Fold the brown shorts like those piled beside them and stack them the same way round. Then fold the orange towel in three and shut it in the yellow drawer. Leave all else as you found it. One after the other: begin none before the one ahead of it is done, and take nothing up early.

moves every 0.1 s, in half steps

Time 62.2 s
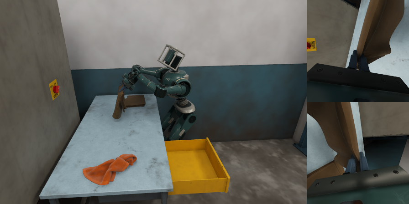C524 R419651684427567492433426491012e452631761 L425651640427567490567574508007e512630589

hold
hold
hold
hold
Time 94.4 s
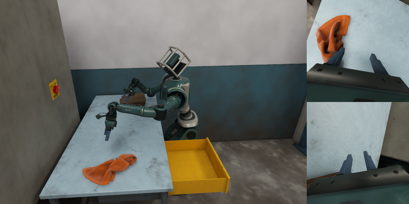C524 R426686678446579469431438461035e491691740 L418683514471594481468509594077e508639517

L463514406510468512500e479502510
L464514412508470511500e475498514
L473510430507476508500
L482508452503482506500
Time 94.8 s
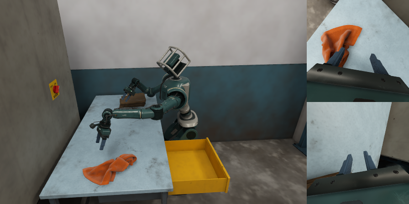C524 R426686678446579469431438461035e491691740 L412686498469593481450501587077e503639520

L489504478
hold
L499500502500500500500
hold
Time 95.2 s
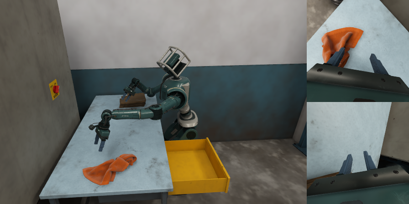C524 R426686678446579469431438461035e491691740 L410686495469593480447500585077e501639520

L498502499499500502473
L487508491497502505500
L473518479495504509500
L459532470493504514500
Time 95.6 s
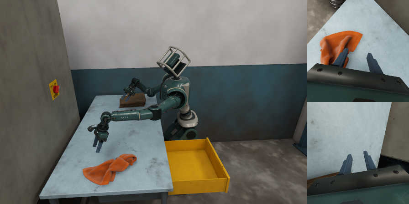C524 R426686678446579469431438461035e491691740 L406689492464590478448500585053e500640521

L452540466490504520500
L453546464489506521500
L457548466489506521500
L464552470488506519500
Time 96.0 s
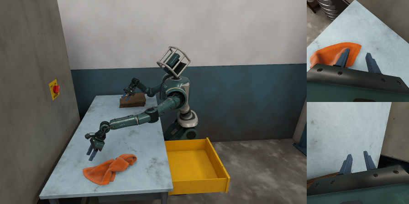C524 R426686678446579469431438461035e491691740 L397699484450582473451499587050e495647524

L468556475489506517500
L475558478494504512500
L479562480494502511500
L485554485496502507500
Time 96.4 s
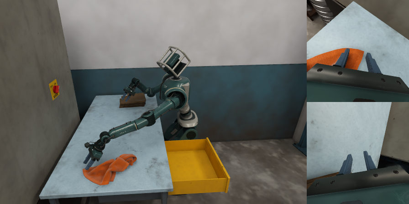C524 R425686678446579469431438461035e491691740 L391712479442576470454500589050e489656529

L493538492497502505500
L498518495
hold
hold
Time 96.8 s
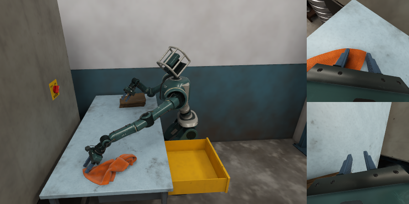C524 R425686678446579469431438461035e491691740 L391715478440574470455500589050e487660532

hold
L500504500
L500510500
L499510502
hold
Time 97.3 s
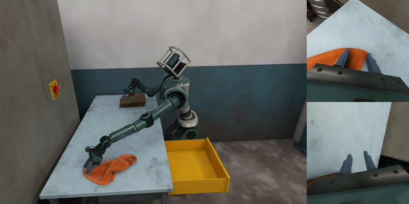C524 R425686678446579469431438461035e491691740 L390717479440574470455500589050e486661533

hold
L501502498
L501504498
L500506500
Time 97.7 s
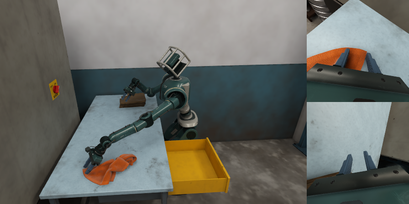C524 R425686678446579469431438461035e491691740 L391717478440574470455500589050e486661534

hold
hold
L500504500
L500506500
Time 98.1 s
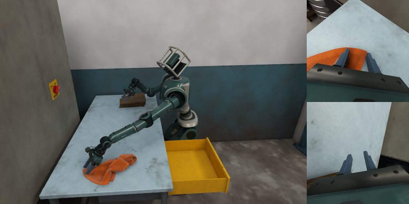C524 R426686678446579469431438461035e491691740 L390718478440574470454500589050e486661534

hold
hold
L500506500497500496500
L499508502490498493500
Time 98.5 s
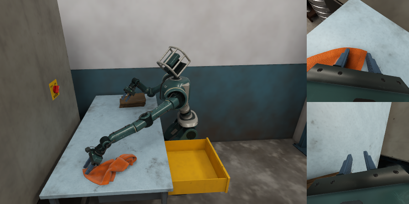C524 R426686678446579469431438461035e491691740 L390718478441574469454501589050e485661535

L499510502488498494500
hold
L502510501499502497500
L502508501
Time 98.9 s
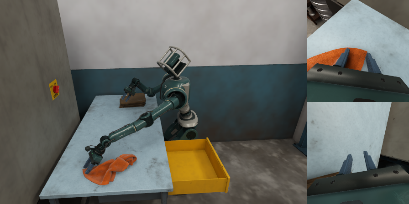C524 R426686678446579469431438461035e491691740 L390718479442574465454506589050e486661534

hold
hold
L500508500499500497490
L500508500499500497490
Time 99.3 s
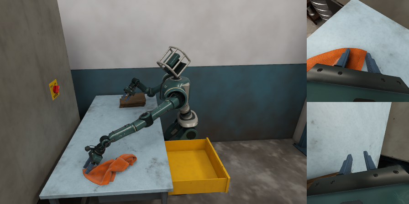C524 R426686678446579469431438461035e491691740 L390718479442574465454506589043e485661534

L502508501499500497490
L503508499499500497490
L503508499499500497490
L503508499501500498490
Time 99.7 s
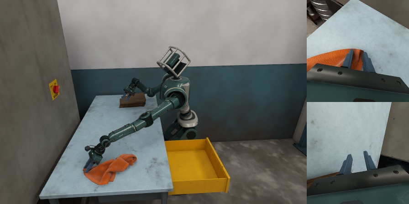C524 R426686678446579469431438461035e491691740 L390718479443574465454507589028e485661534

L501508498501500498490
L501508498499500497490
L503506499498500499491
L503506499500500500494
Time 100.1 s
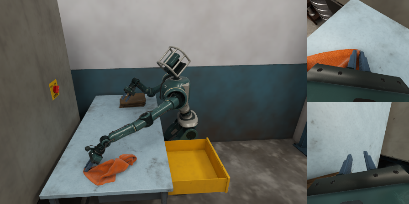C524 R426686678446579469431438461035e491691740 L390718479442574465454507589007e485661534

L501508498501500498495
hold
hold
hold
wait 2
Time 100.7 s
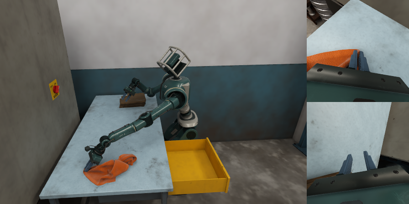C524 R426686678446579469431438461035e491691740 L390718479443574465454507589006e485661535

L502506501
hold
L500508500
hold
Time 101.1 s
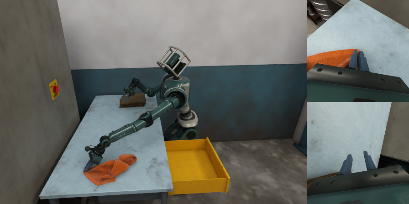C524 R426686678446579469431438461035e491691740 L390718479443574465454507589006e485661535

hold
hold
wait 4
L505484503
L512460508
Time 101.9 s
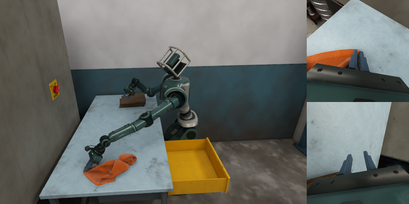C524 R425686678446579469431438461035e491691740 L391717479443574465454507589006e487660533

L519432512502500501490
L523416516
L526410520502500501500
L525410522
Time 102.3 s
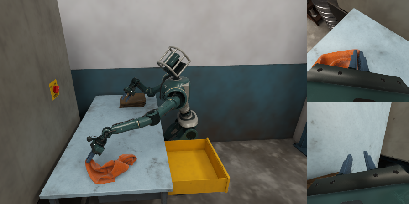C524 R425686678446579469431438461035e491691740 L396700482443574465454506589005e498649522

L524412524501502503500
L522416527500504504500
L523414530499504506500e544474480
L524414533500504504500e540476484
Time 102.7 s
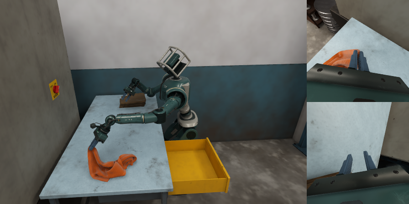C524 R425686678446579469431438461035e491691740 L400684487441573466455505589005e508643516

L525416538502504505500e531480487
L525416540502504505500
L525418540500504504500
L525418542500504504500
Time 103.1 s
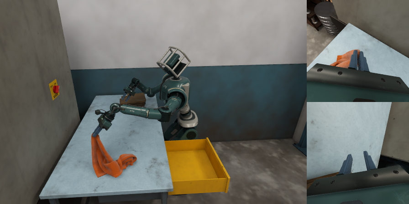C524 R426686678446579469431438461035e491691740 L406665495437571468458503591005e515640514

L524420546500504504500
L521422547500504504500
L521424547502504505500
L520426549502504505500
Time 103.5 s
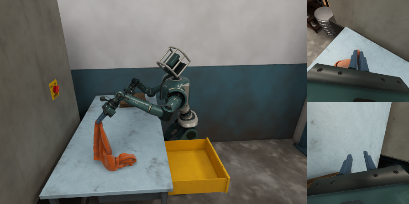C524 R425686678446579469431438461035e491691740 L412646507433568471461501592005e517637514

L521426551500506504500
L519428555499506506500
L518430557499506506500e495478504
L517430558497506505500e492472507
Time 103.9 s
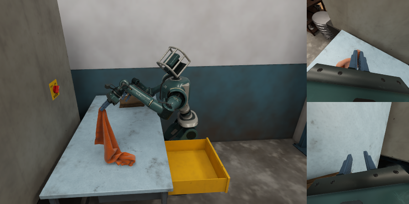C524 R425686678446579469431438461035e491691740 L416630519429565473464500593005e516634514

L518430561497508505500
L519432564499508506500
L518432566499506506500
L517434567499506506500
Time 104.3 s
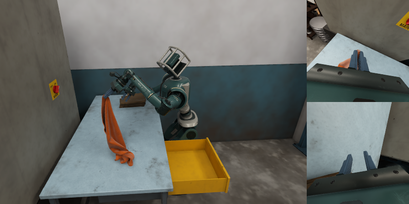C524 R426686678446579469431438461035e491691740 L421615533425561476469500595005e513627517

L515436571499508506500
L517438572499508506500e483462520
L517440572498506508500e483458525
L516440574498506508500e479460527
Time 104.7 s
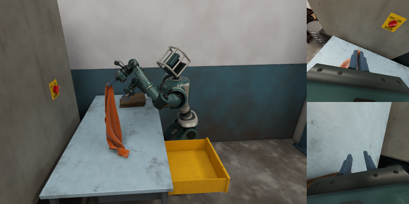C524 R426686678446579470431438461035e491691740 L424601548421557479474500596005e509619522

L512444574497508505500e477460531
L511446575497508505500e478458534
L511448578499510506500e480460535
L512450581501512507500e482462536
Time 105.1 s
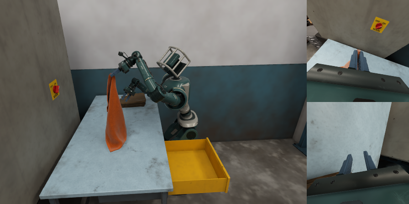C524 R425686678446579470431438461035e491691740 L427590563418554482478501598005e504610529

L511454582499514506500e482464536
L511458584499514506500e482464538
L510460586500514504500e483466541
L510462586500514504500e484468544
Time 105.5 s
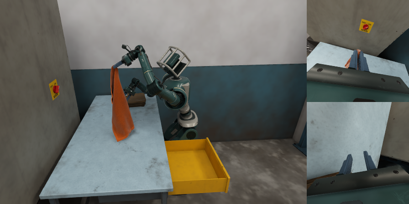C524 R425686678446579470431438461035e491691740 L429579583414550491489500599005e500602538

L507470569500512504500e488474537
L505480547500508504500
L501490523501506503500
hold
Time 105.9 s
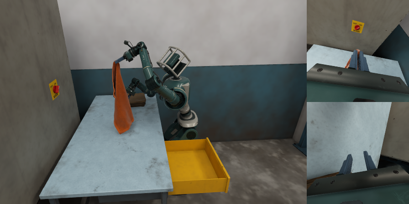C524 R425686678446579469431438461035e491691740 L431574595412547496496500600005e498598544

hold
E499499
E493484
E482456
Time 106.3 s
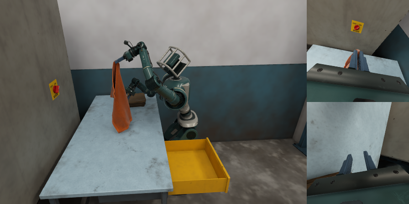C524 R425686678446579469431438461035e491691740 L431575594412547497496500600005e498598543

E470428
E464415
E468424
E480451
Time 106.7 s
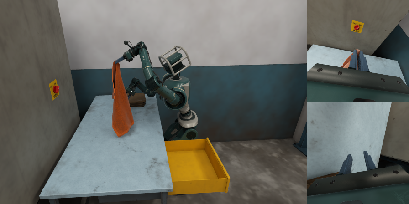C524 R425686678446579469431438461035e491691740 L431575594412547497496500600005e498598543

hold
hold
hold
hold
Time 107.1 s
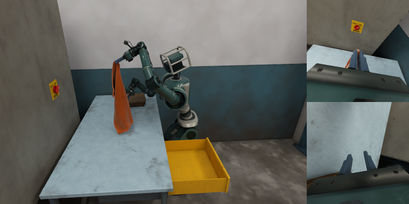C524 R425686678446579469431438461035e491691740 L431575594412547496496500600005e498598543

hold
hold
hold
hold
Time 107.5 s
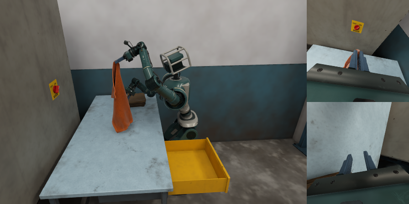C524 R425686678446579469431438461035e491691740 L431575594412547496496500600005e498598543

hold
hold
hold
hold
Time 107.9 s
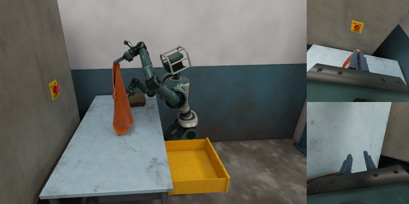C524 R425686678446579469431438461035e491691740 L431575594412547496496500600005e498598543

hold
hold
hold
hold
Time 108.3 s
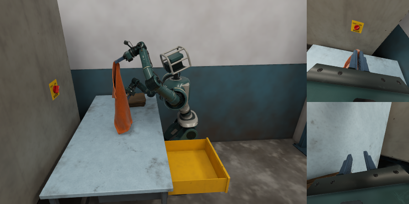C524 R425686678446579469431438461035e491691740 L431575594412547496496500600005e498598543

hold
hold
hold
hold
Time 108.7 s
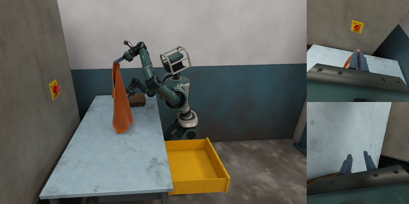C524 R425686678446579469431438461035e491691740 L431575594412547496496500600005e498598543

hold
hold
hold
hold
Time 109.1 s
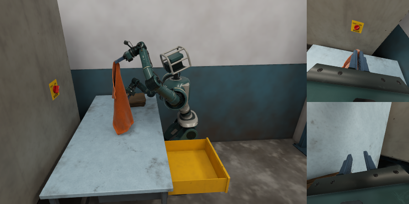C524 R425686678446579469431438461035e491691740 L431575594412547496496500600005e498598543

hold
hold
hold
hold
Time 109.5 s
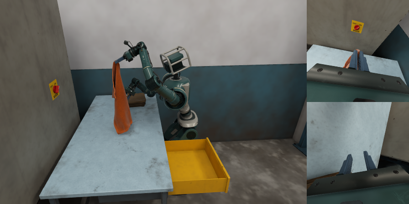C524 R425686678446579469431438461035e491691740 L431575594412547496496500600005e498598543

hold
hold
hold
hold
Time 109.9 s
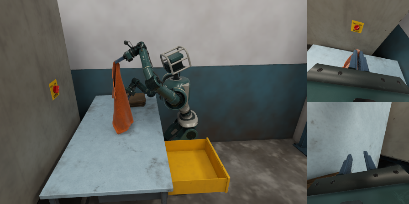C524 R425686678446579469431438461035e491691740 L431575594412547496496500600005e498598543

hold
hold
hold
hold
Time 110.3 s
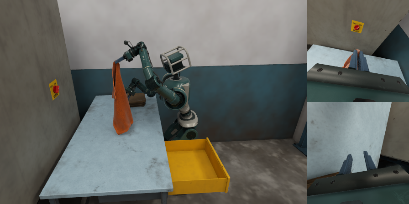C524 R425686678446579469431438461035e491691740 L431575594412547496496500600005e498598543

hold
hold
hold
hold
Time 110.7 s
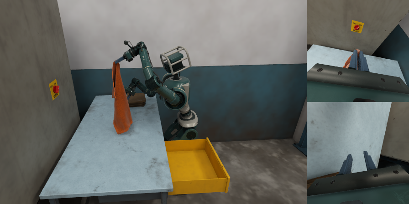C524 R425686678446579469431438461035e491691740 L431575594412547496496500600005e498598543

hold
hold
hold
hold
